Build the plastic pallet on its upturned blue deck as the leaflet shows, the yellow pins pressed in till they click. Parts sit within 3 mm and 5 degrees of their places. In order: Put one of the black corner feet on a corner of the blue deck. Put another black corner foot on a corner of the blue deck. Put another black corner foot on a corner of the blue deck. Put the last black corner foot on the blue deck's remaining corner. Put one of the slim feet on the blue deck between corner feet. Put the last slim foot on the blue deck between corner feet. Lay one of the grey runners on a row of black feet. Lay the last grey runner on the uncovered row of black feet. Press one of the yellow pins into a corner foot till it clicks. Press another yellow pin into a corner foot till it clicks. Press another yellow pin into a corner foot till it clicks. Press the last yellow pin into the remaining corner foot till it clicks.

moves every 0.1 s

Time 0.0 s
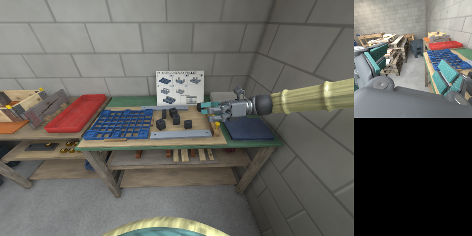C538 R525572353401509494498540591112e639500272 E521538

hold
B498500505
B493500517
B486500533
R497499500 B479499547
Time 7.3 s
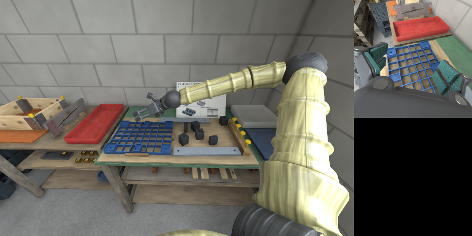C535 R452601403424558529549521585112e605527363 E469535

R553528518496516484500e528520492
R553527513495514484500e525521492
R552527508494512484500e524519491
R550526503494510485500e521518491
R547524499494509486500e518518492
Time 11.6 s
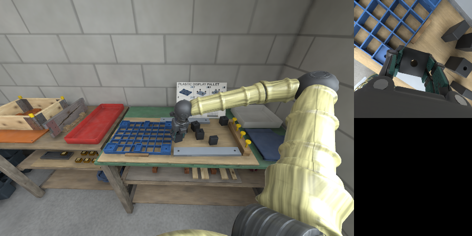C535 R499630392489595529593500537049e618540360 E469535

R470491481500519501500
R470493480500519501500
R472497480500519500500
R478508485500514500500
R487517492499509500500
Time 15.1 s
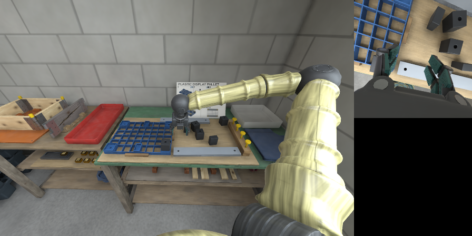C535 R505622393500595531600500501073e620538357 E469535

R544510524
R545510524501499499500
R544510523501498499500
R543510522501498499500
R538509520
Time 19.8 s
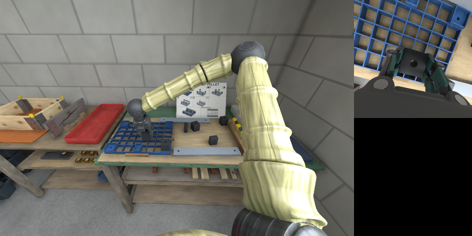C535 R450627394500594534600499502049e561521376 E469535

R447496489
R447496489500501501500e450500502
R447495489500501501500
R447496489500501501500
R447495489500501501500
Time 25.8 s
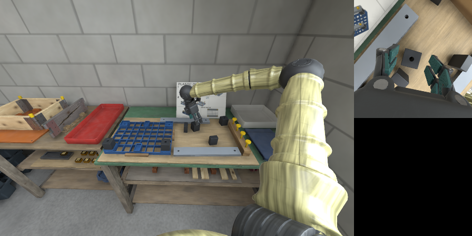C535 R532629434533593514540500408073e607532364 E469535

R504499502500501499500
hold
hold
hold
hold
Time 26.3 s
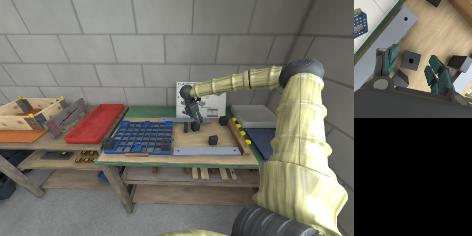C535 R533629434534593514539500408073e607532364 E469535

R500500499
hold
hold
R499499499
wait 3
R499508500e501506502
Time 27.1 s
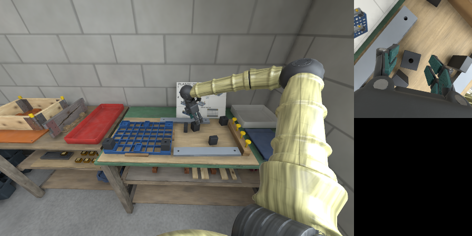C535 R533629434534593514539500408073e607532364 E469535

R498518500
R498524500
R498524500
R498521499500501500500
R499516499
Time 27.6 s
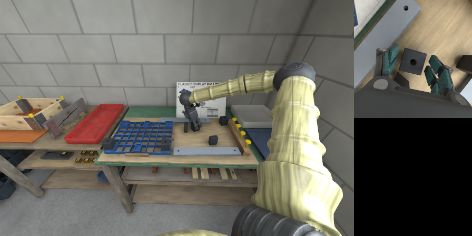C535 R532641434534593514539499408073e604536367 E469535

R499508500
hold
hold
R500499499500500501467
hold
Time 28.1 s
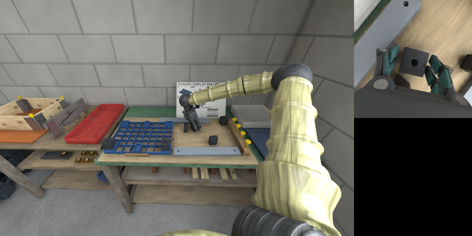C535 R532643434534593513538499408069e604537368 E469535

hold
hold
hold
hold
R499486499
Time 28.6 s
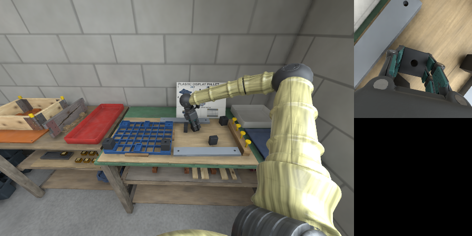C535 R532643434533593513538499408049e604537368 E469535

R499470499
R497456499500499500500
R491452499500498499500
R473466501500494499500
R454485503500489499500
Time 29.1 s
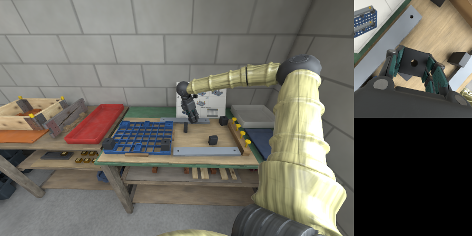C535 R524624435532593516545500411049e603529365 E469535

R444496504500486499500
R443499504500486500500e460493516
R445499503501486501500
R445500503501486501500
R443500503500486501500
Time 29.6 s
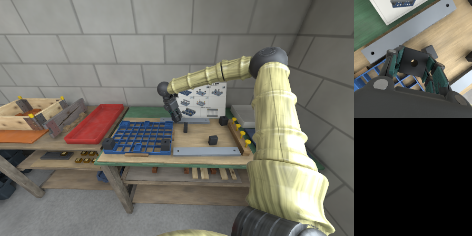C535 R494624437528593524566499425049e580525373 E469535

R443500504500486501500
R444500504501486501500
R444499503501486501500
R444500503500486500500
R444499503500486500500
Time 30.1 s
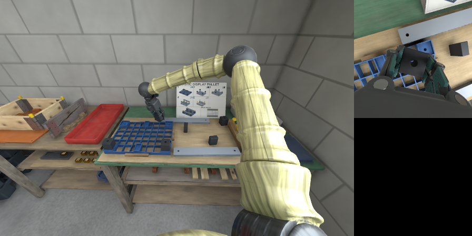C535 R464624439521593529583499444049e557524378 E469535

R445500504501486501500
R444499504501486501500
R445499504500486501500
R444500504500486501500e461511503
R444500504501486501500e461513502
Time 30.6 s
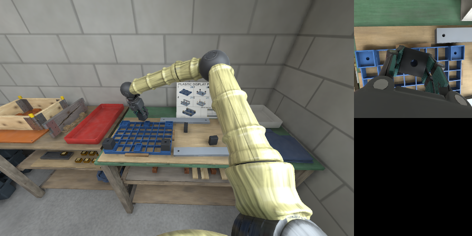C535 R434624441512593533595499468049e534528380 E469535

R445500503501486500500e461514501
R445499503501486501500e461512499
R445500504501486501500e460514498
R447503504501487501500
R451508504501488501500
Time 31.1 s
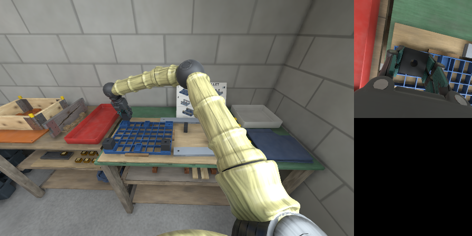C535 R404625443503593536600500492049e512536380 E469535

R469515503501492500500
R488520501
R499513501500499501500
R501504501
hold
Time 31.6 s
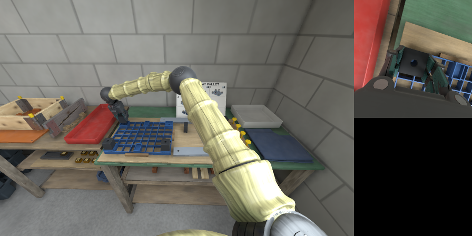C535 R398632443501593536600500497049e505542379 E469535

hold
hold
hold
R501499500
R501499501
hold
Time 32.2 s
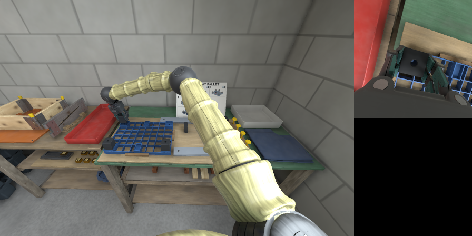C535 R399632444501593536600500497049e505542380 E469535

R500499500
hold
hold
R500504499501500500500
R500509499
R499511499
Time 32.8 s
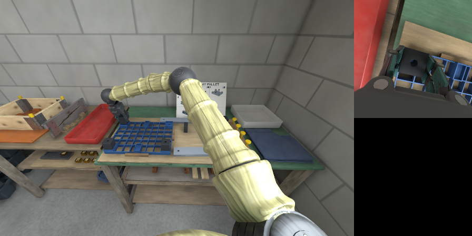C535 R399634444501593537600500497049e505543380 E469535

R499510500
R500510500
R501509500
hold
R500502499
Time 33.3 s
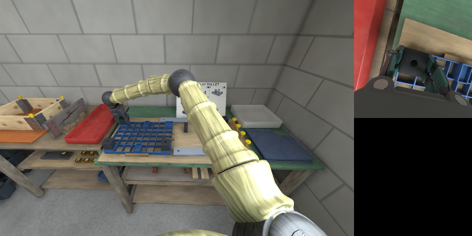C535 R399638444501593537600500497049e504545380 E469535

hold
hold
R500502500500500500515
hold
hold
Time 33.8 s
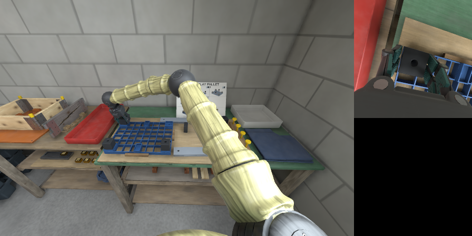C535 R399638444501593536600500497065e504545380 E469535

hold
R500496500
R500485500
R500472500
R501458499
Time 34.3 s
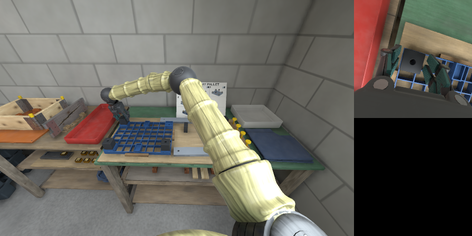C535 R399630444501593537600500497064e505542380 E469535

R506452499500500500497
R523464500
R542483502500499500500
R554496504
R556501504
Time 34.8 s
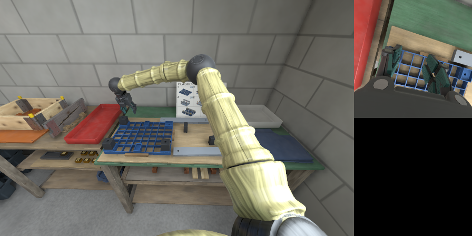C535 R417618445500593537600500498061e522531380 E469535

R555502503499499500500
R555503502
R555502503500499499500
R555503503500499499500
R554502503
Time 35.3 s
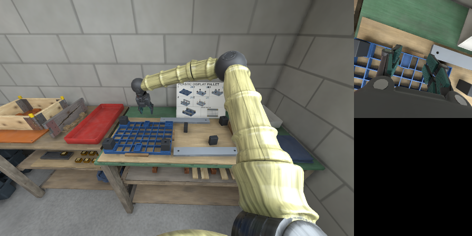C535 R447619446500593537600500501061e550529381 E469535

R555502503499499500500
R555502503
R555503503499499499500
R554502503500499499500
R554501503500499499500
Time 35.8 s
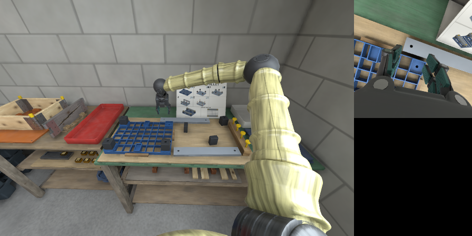C535 R477620448499593537600500503061e578531376 E469535

R555502502
R555502503500499500500
R554502503500499500500e549517484
R554502502
R555503502499499499500
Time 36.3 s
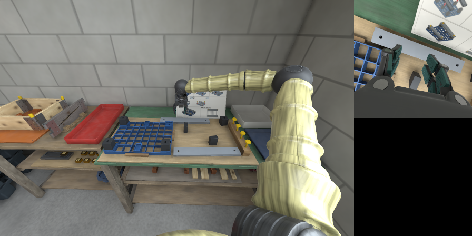C535 R507622449498593536600500505061e605539368 E469535

R554502503
R554501503500499499500
R555501503
R555502502500499500500
R554502502
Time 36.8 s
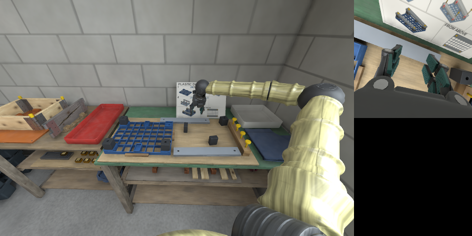C535 R537623451497593536600501507061e628551355 E469535

R554502502500499499500
R554502503
R555502503
R555502502500499500500
R555502502
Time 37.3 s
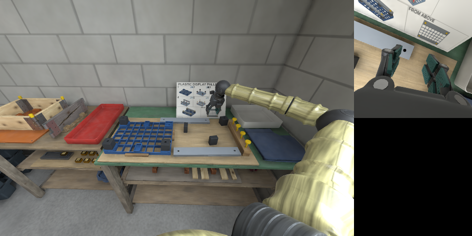C535 R567625453496593536600501509061e645569341 E469535

R553502502500499499500
R545501502
R535500501
R521499500500500499500
R509497499
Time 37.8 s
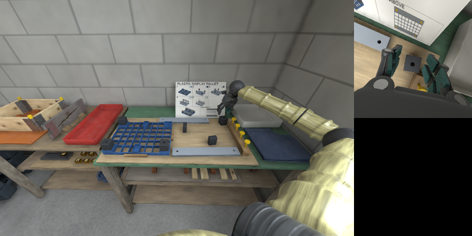C536 R584626452495593535599501511061e648584330 E469535

R502497498
R500497497
R501497497
R501496497
R499497497
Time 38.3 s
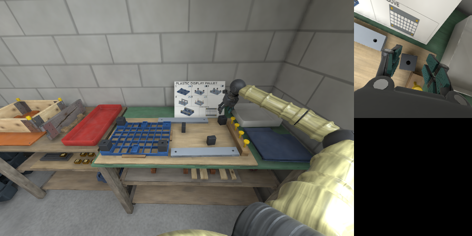C536 R584626450496593536599500510061e646585327 E469535

R498499498
hold
hold
hold
hold
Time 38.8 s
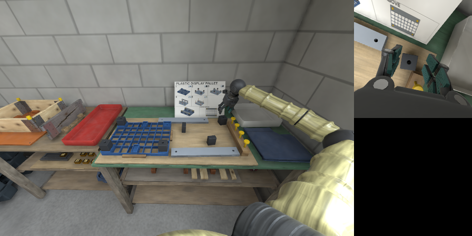C536 R584625451496593536599500510061e647585328 E469535

R499502499
hold
hold
R500502500
hold
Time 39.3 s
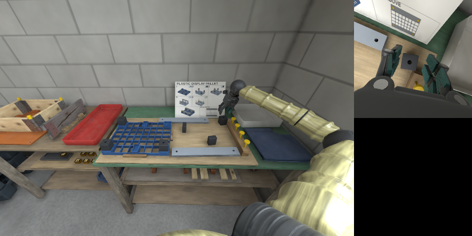C536 R585626451496593535599500510061e648586328 E469535

hold
R499511497500496500500
R498522494500492500500
R499528495500494500500
R500529498
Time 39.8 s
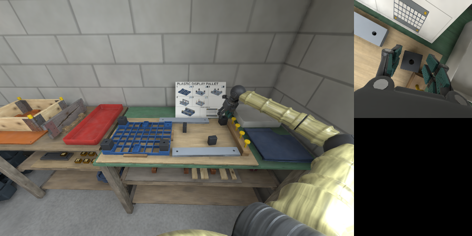C536 R586635450494593535598500518061e650589327 E469535

R500526500
R500521500
R499512499
hold
hold
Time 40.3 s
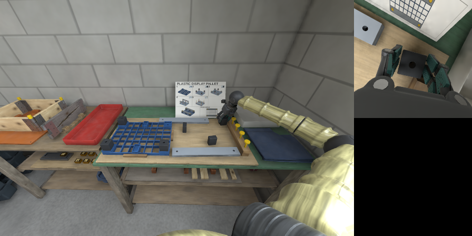C536 R586642450494593535598500518061e650590326 E469535

R499499498500499500479
hold
R498499499
hold
hold
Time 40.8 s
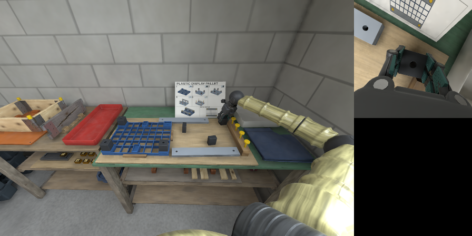C536 R585642450493594535598500519049e649590326 E469535

hold
hold
hold
R498498498
R498497497
R498498498
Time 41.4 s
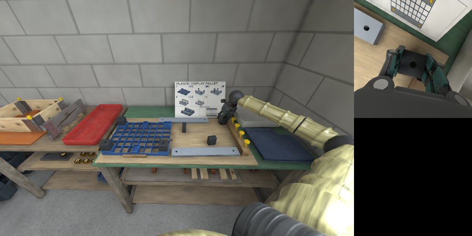C536 R584642449493593535598500519049e649590325 E469535

hold
hold
R497487498
R492474498500501500500
R476471497500502500500
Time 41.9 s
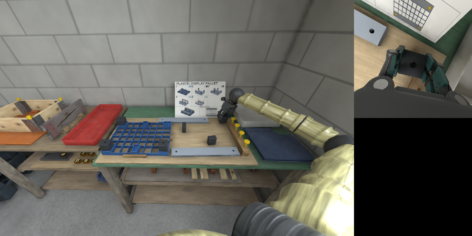C536 R583636449493593535598500518049e648589326 E469535

R458477496500502500500
R447483495500502499500
R444488493500503499500
R443491493500503500500
R444492494500503501500
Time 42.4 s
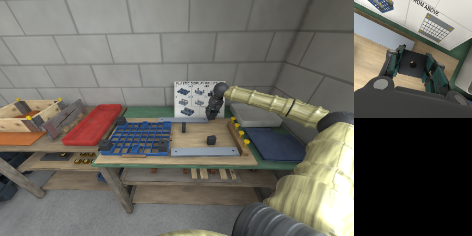C536 R556628446496593535599499513049e639569338 E469535

R444493494500503501500
R445493495500503501500e474473523
R446493495500502501500e473477522
R447494496500502501500e470477522
R449494496500503501500e467477522
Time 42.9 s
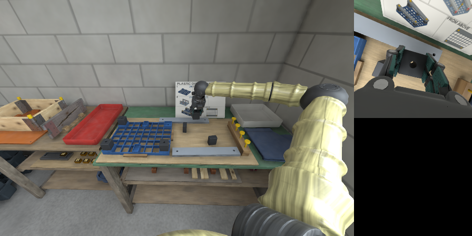C535 R529623445498593536600499507049e625549354 E469535

R449494497499503501500e465478522
R450495497499503501500
R452496498500503501500
R450495496500503501500
R446493494500503500500
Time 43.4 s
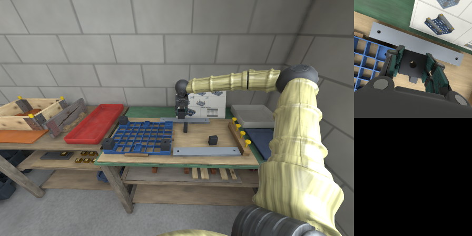C535 R503621444500594535600500501049e605536366 E469535

R446500493500503500500
R451512494501502500500
R469523497
R488528500500501501500
R498519500
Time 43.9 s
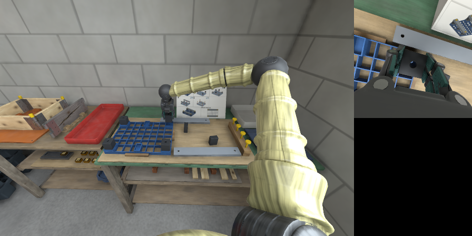C535 R483629442502593535600499497049e585533375 E469535

hold
hold
hold
hold
hold
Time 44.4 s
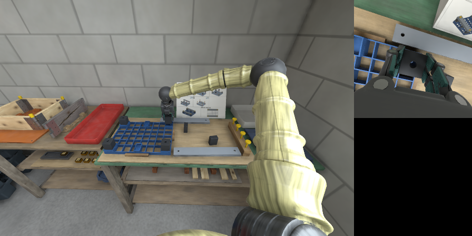C535 R483630442501594535600500497049e585533375 E469535

R501499500
R501499500
R501500500
hold
hold
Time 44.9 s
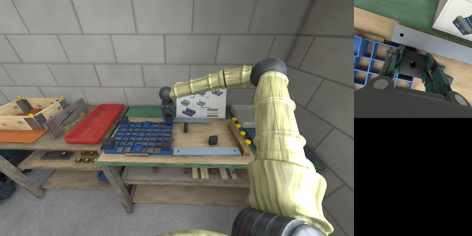C535 R484631442501594535600500497049e586534375 E469535

hold
R499504500
R499509500499499500500
R499511500
R500509499
R500508499
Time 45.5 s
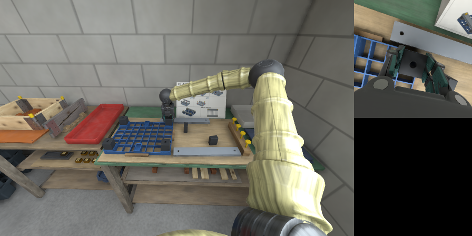C535 R483635442501594534600500498049e585535376 E469535

R499507499
R499504500
hold
hold
R500501499500500500515
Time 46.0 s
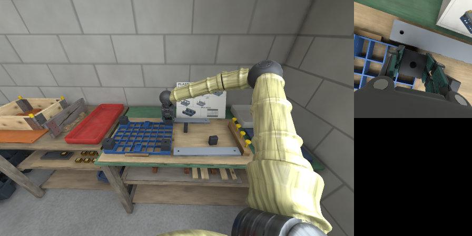C535 R483637443501594535600500498049e584536377 E469535

hold
hold
R500500500
R500497500
R500485499
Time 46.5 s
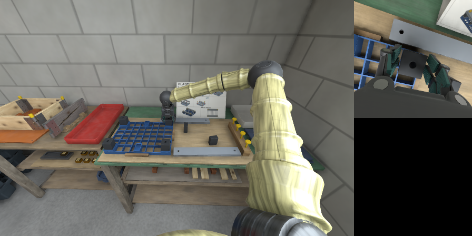C535 R484637443501594535600500498064e584536377 E469535

R502471498e509493494
R512461494500501500500e520492489
R525463490500502500487
R538481486500503500500
R547502482500504499500
